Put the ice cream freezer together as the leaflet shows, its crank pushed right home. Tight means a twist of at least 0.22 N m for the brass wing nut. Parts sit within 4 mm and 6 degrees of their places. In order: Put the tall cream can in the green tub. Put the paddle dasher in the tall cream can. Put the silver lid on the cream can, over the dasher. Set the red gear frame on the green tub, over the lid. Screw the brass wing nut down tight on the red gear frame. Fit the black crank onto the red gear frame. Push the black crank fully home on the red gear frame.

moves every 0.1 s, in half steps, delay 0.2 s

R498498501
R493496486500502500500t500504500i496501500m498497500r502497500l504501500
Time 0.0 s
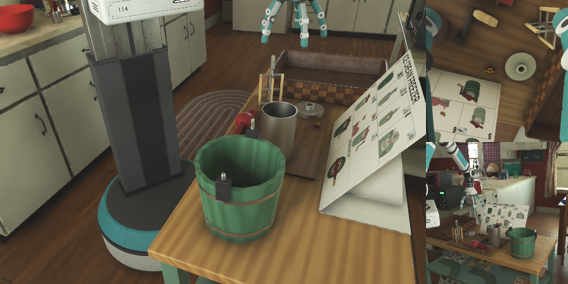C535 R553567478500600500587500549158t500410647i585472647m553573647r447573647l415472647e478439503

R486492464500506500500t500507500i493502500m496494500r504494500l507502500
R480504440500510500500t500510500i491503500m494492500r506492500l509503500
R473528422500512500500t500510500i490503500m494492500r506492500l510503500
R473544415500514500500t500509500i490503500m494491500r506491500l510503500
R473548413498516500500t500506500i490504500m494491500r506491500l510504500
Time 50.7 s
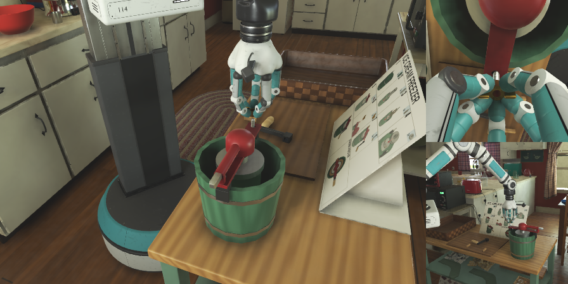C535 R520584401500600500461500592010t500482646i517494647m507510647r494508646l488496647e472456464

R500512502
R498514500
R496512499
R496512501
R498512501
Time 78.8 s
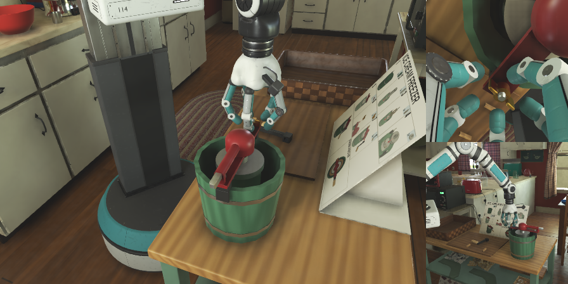C535 R520591401500600500420500560049t500466646i528491646m519529645r483523647l473491646e475460462

R498496501500398500500t500502500m499498500
R498496501500396500500
R498498501500396500500
R498498501500396500500
R498498501500396500500
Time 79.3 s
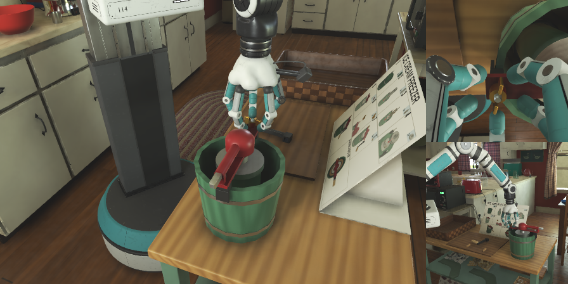C535 R520591400500600499405500468045t500470646i528491646m518525646r482524647l472491646e474459461

R498498500500396500500
R496498499500396500500
R496498501500396500500
R498498501500396500500
R498498501500396502500
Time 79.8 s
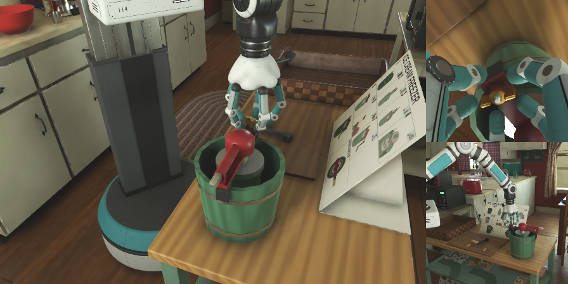C535 R520591400500600499475499403044t500470646i528491646m517525646r482524647l472491646e474459461

R498498501500396502500
R498498501500396500500
R498498500500396500500
R498498500500396500500
R498498501502394500500
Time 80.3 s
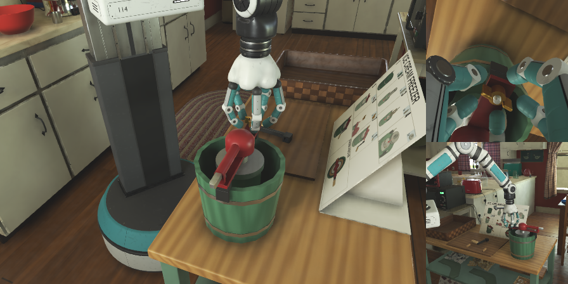C535 R520591400500600499568500427044t500470646i528491646m517525646r482524647l472491646e474459461

R498498501500394502500
R498498501500396500500
R498498501500396500500
R496498499500396500500
R496498501500396500500
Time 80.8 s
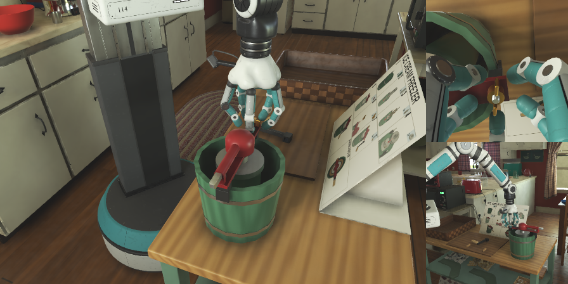C535 R520591400500600500598500519044t500470646i528491646m517525646r482524647l472491646e474460461

R498498501500396500500
R498496501500396500500t500502500i498500500m499498500r502497499l502501500
R498496501500396500500t500504500i496501500m498496500r503496499l504501500
R498498501500412500500t500504500r503496500
R498498501500454500500t500504500i496501500m497496500r502497500l504501500
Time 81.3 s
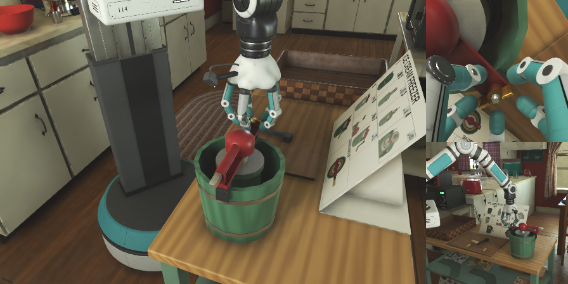C535 R520591400500600500538500593044t500470646i528491646m517524646r483524647l472491646e474459461

R500498502t500504500i496501500m497496500r502497500l504501500
R499498504t500504500i496501500r503496500l504501500
R499498504500500500500t500504500i496501500m497496500l504502500
R499498504t500504500i496502500m497496500r502496500l504502500
Rt500504500i496502500m497496500r503496500l504502500
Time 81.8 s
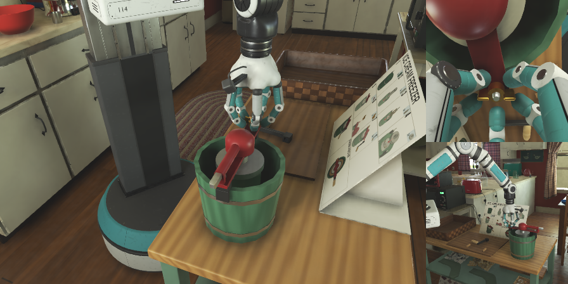C535 R520591401500600500498500600031t500477646i522492646m514519647r486519646l478492646e474459461

Rt500504500i496502500m497496500r503496500l504501500
R498498500498516500500t500499500i496501500m497496500r503496500l505501500
R500498500498558500500i495501500m497496500r503496500l505501500
R500498500500592498500i500499500m497495500r503496500l505501500
R499498498500604498500m497495500r503496500l506501500
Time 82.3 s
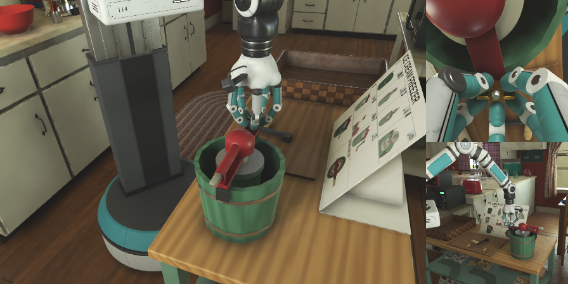C535 R520591401500600499503501600019t500481647i518495647m510514647r490514647l483495647e475459462

R499500498500604500500i500501499m496495500r503495500l507501499
R497500497500604500500m499499499r503495500l508501499
R495498497500606500500r504494500l508501498
R495500497500606500500t500501500i498502499m496496498r505492501l505500498
R494500499500604498500t500509496i486506493m489485491r509487490l517503490
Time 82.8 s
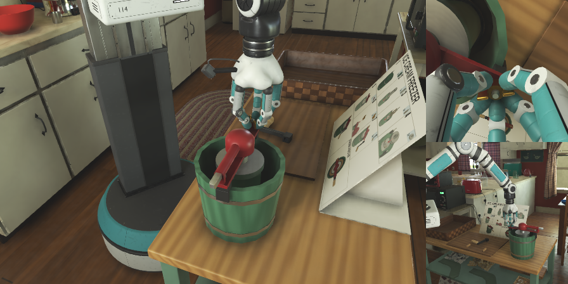C535 R521591400500600499583501556014t500479647i518493647m508510648r493509648l486498648e475460461

R492502500500604498500t500517491i476509485m482477482r514479480l526506481
R489502502502606500500t500521487i471512478m479474474r517475471l531508474
R489500502502606500500t500519488i472511479m480474475r517475474l530508476
R491500502500604500500t500518489i473511480r517475475
R491498504500604500500
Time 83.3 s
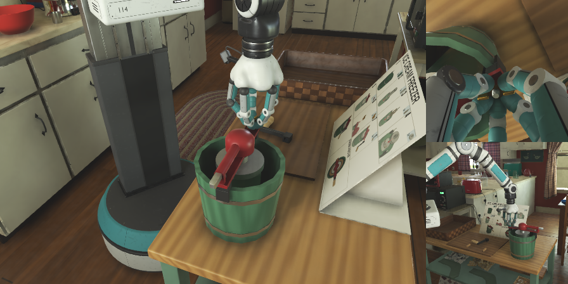C535 R520591399500600499592500460009t500482645i516493646m507508648r496507648l489499647e474460461

R491498504500606500500
R492498506500606500500
R492498506500604500500
R494498507500604498500
R494498507500604498500
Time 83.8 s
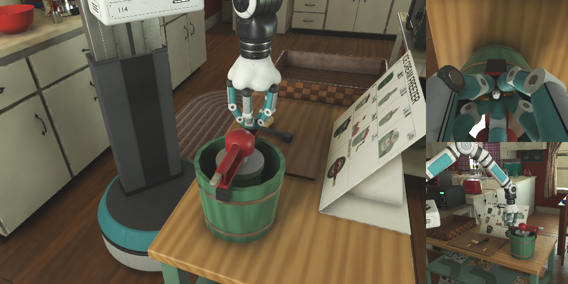C535 R519591399500600499515499401009t500482645i516492646m507508647r496507647l489499647e474460461

R496498507500602500500i474513480r516475476
R498498508500600500500
R498498508500600498500
R500498508500592498500t500517490i474515481m479475475l529505478
R499498504500556500500l528502480
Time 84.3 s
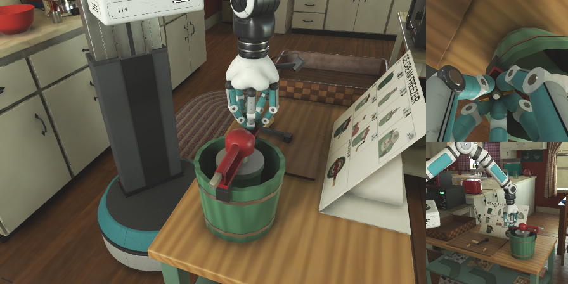C535 R518591400500600499427499432009t500482645i516491646m508508647r497508647l489501646e474459461

Ri475518480r512475478l527500480
Ri475520480l527499481
hold
R497498503t500512493i481514487m485482484r509482486l519501488
Rt500504498i494505497m495494496r503494496l506500497
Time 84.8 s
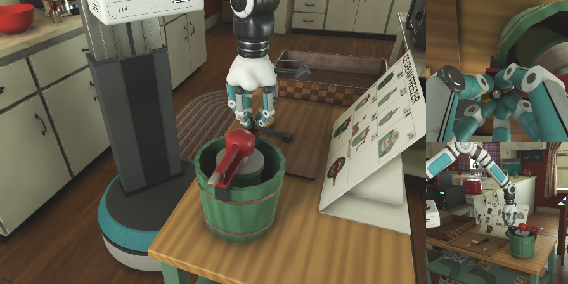C535 R519591400500600499405500468008t500482645i516488646m507507647r501508645l491503645e474459462

R497496503t500499500i499500500m500501500r499500500l499500500
Ri500500499r499500500
Rt500499500i500501500m500501500r498500500
Ri500501499l500499499
Rt500497499i502500499m501502499r497502499l497498499
Rt500492500i507502499m504507499r492506500l492494500
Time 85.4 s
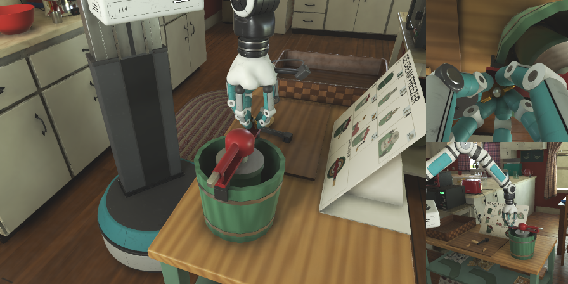C535 R519591401500600499405500469013t500480646i518487647m509509648r501511646l489504645e474459462

Rt500488500i511501499m507512498r487511500l485492501
Rt500489501i514501499m508514499r486513501l482490501
Rt500494501i513502500r488509501l483490502
Rt500499501i509504500m503506500l492493501
Rt500501500i500503501l499497501
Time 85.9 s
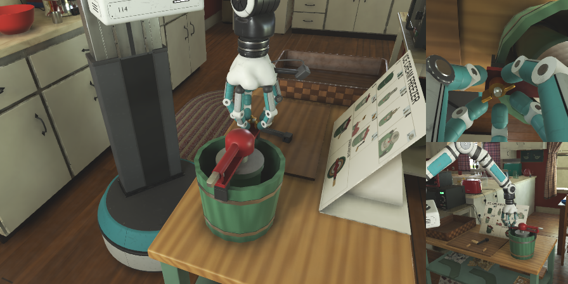C535 R519591401500600499405499469036t500469646i527487646m516518646r489519646l477497645e474459462

Rt500502500i495502501l503499500
Rt500503500i494501501m499500500r501500500
Rr501500500
hold
Ri498500499
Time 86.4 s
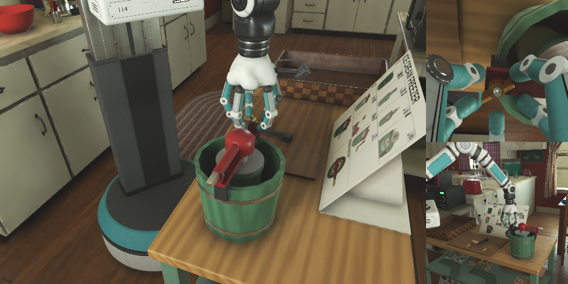C535 R519591401500600499405499469045t500468646i531491647m518524646r482524647l471491646e474459462

R496494499t500497500i500499499m501502500r498502500l498499500
R496476501t500494500i504498499m503505500r496505500l494498500
R498456508500496500500t500491500i509497499m505508500r494508500l491497500
R505446530500482500500t500490500i511496500m507509500r493509500l489497500
R512454554500468500500t500489500i512496500m507510500r493510500l489496500
R517486574500458500500t500489500i511497500m507510500r493510500l489496500
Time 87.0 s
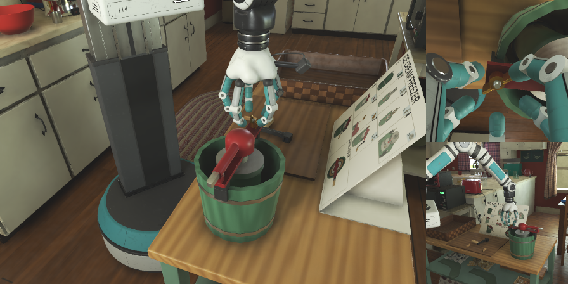C535 R519586401500600499405499468054t500465647i533489646m520528646r480528647l467489646e473456464

R520518587502452500500t500488500i511497500m507510500r493510500l489496500
R522538590502448500500t500490500i510497500m507509500r494509500l490497500
R520544589500446498500t500493500
R520546589500444498500
R520544587500442500500
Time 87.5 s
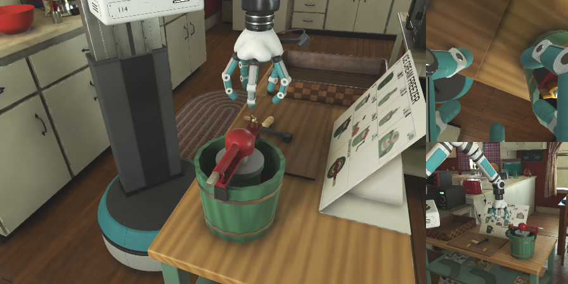C535 R524585421500600499426499433088t500447647i549484646m530542646r470542647l451484646e475449473

R520544587500442500500
R518546587502442500500
R518546587502442500500l499500500
R520546587500444498500
R519550585500446498500
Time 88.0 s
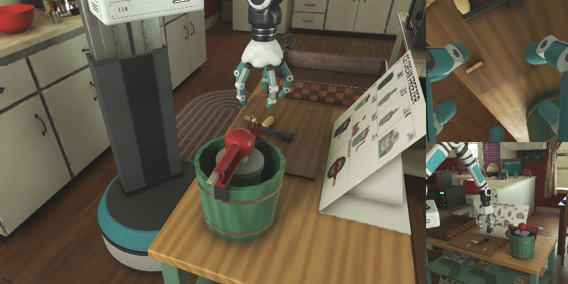C535 R530598446500600499473499404096t500444647i553483646m533545646r468545647l448483646e483451480

R518556580502448500500
R516566570502452500500
R514572555500460498500
R505566532500474498500
R499552512500486498500
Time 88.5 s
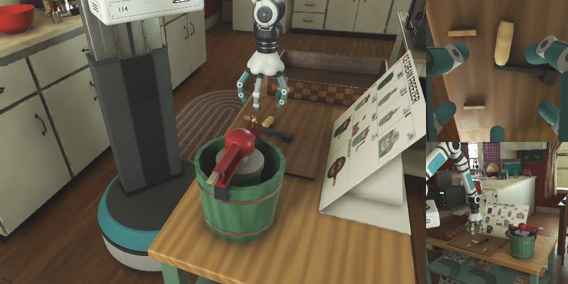C535 R535614468499600500524500403096t500444647i553483646m533545646r468545647l447483646e496460487

R497526503500494498500
R498506501
hold
hold
hold
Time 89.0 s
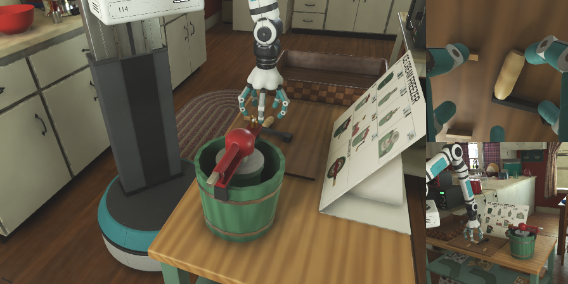C535 R536626473500600500538500407096t500444647i553483646m533545646r468545647l447483646e502468487

hold
R500496500
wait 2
R498502500
R498520500
R498540500t500502500i498500500m499499500r501498500l502500500
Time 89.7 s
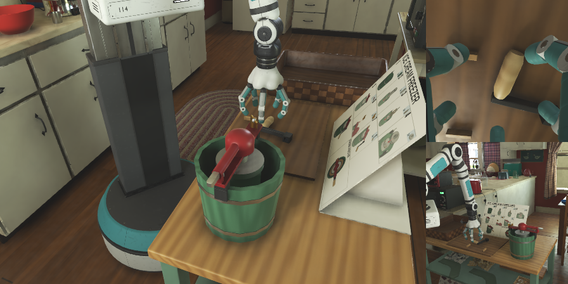C535 R537626473500600500537500407096t500444647i553483646m533545646r468545647l447483646e502468487

R498546500t500501500
R498538500500500500500t500504500i494502500m496495500r503495500l506502500
R498518501t500501500i499501500m499499500r500499500l501501500
Rt500501500i499501500m499499500r501499500l501501500
R498498501t500501500
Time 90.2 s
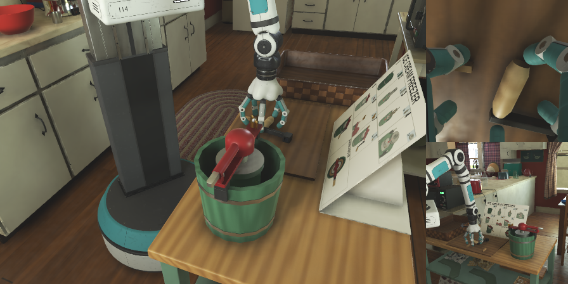C535 R537635472500600500537500407092t500446647i551483646m532544646r469543647l449483646e506476486

Rt500502500i498500500m499499500r501498500l502500500
R498498500t500505500i495501500m497496500r503496500l505501500
Rt500505500r503496500
Rt500505500i496502500m497496500r503496500l505502500
Rt500505500i496502500m497496500r503496500l504502500
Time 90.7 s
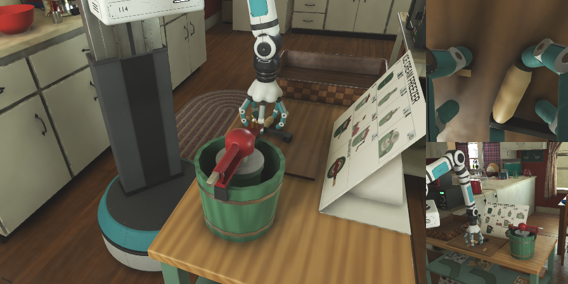C535 R537636472500600500537500407087t500449647i549484646m530542646r470541647l452484646e506477486

Rt500501500i499501500m499499500r501498500l501501500
Rt500503499i495502499m498497499r503496499l504501499
Rt500502499
hold
hold
hold
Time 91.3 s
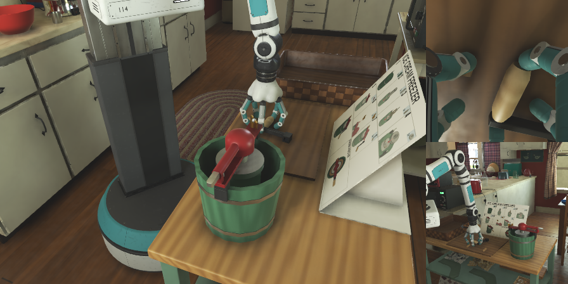C535 R537636472500600500537500407075t500455646i545485646m526536646r472538647l459487646e506477486

Rr504496499
Rr503497499
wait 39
R498474501
R498448501
R498422500
R500406502500502502500
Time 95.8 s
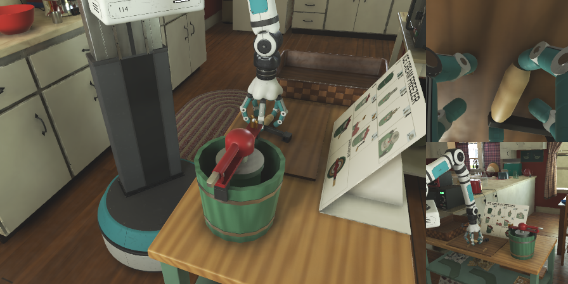C535 R537632472500600500537500407074t500455646i545485646m526536646r472538647l459487646e505475486

R509408513503516505500
R519422525506530508500
R526444531511538513500
R527468531517540516500
R528486527521540517500
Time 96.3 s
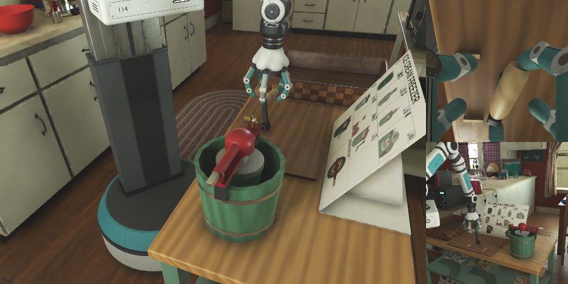C535 R540610476496600503522504403074t500455646i545485646m526536646r471538647l459487646e497459491

R526492527521542515500
R525494526521542513500
R525496526524540512500
R525496524527540508500
R525496524527540507500
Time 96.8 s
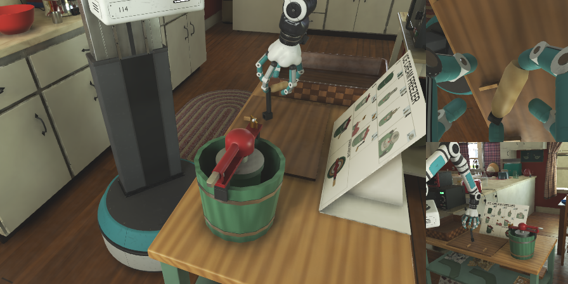C535 R548607485486596526481524405075t500455646i545485646m526535646r472538647l459487646e500463491

R523496524526540504500
R523496524526540504500
R523496524528540503500
R521498526529540499500
R519498523528542496500r503496499
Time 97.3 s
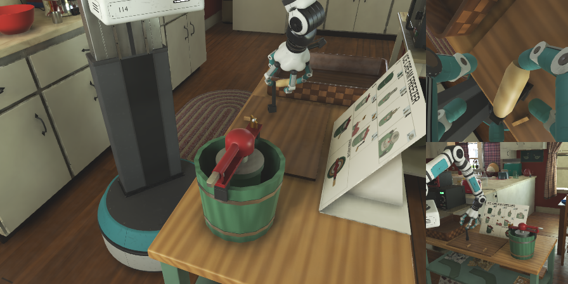C535 R555607492496585553446543428075t500455646i545485646m526535646r472538647l459487646e503470485

R517498523528542494500
R517498525527540492500
R519498525527540492500
R516500527525540490500
R516502527524540485500
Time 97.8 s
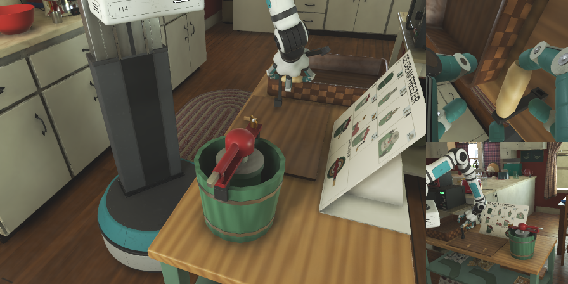C535 R562606500524567570427560467075t500455646i545485646m526535646r472538647l459487646e503475480

R516504527524540485500
R513510524522538485500
R510514519516530485500
R507512514511522488500
R502504509506512493500
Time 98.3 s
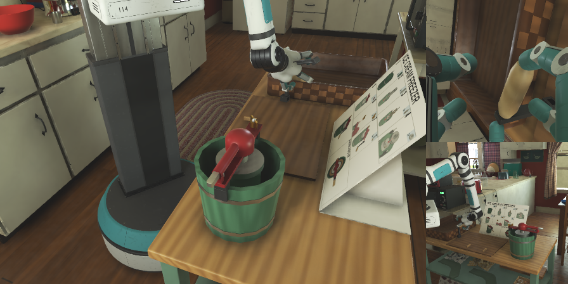C535 R568608506556547568431571509075t500455646i545485646m526535646r472538647l459487646e505481479

R499500504502504499500
hold
hold
R478502482
R456506461
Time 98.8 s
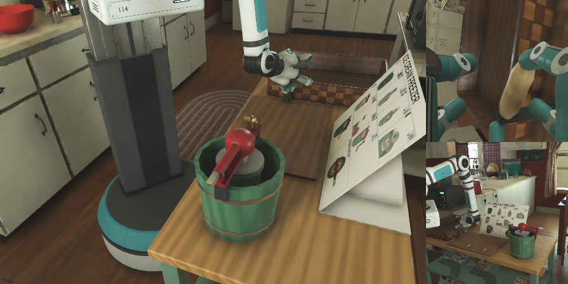C535 R569609508563542565434573517075t500455646i545485646m526535646r472538647l459487646e506484479

R440510442
R431516434
R430524432
R435530437498500501500
R456526459487500513500
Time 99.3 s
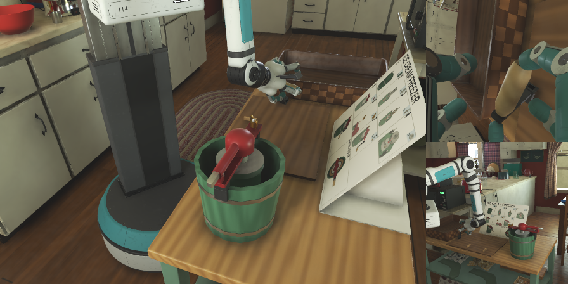C535 R556613494563542565434573517074t500455646i545485646m526535646r471537646l459487646e500486468

R478520482476500525500
R491516496468498531500t500503500i495501500m498497500r504496500l502501500
R495516497465498533500i497501500
R495516497465500533500t500499501i501500501m501501501r499501501l499500501
R494520499465500535500t500498501m501502501
